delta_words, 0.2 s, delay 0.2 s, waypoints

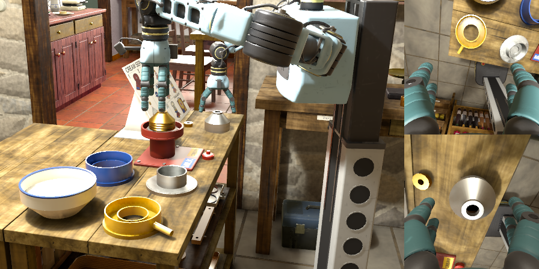R 71 544 1889, 0 100 0, 100 0 5, 111, tips 19 -63 132, 19 64 131, -19 64 132, -19 -63 131. L -99 302 1125, 0 100 0, 0 0 100, 112, tips 19 66 131, 19 -66 131, -19 -66 131, -19 66 131. Base. Camera 631, 1 33 94, 100 -2 0

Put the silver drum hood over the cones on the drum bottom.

R right 1 down 51 near 2 tipaway 1 close 13t500506500i500493500m500493500r500508500 L near 1 B500500500
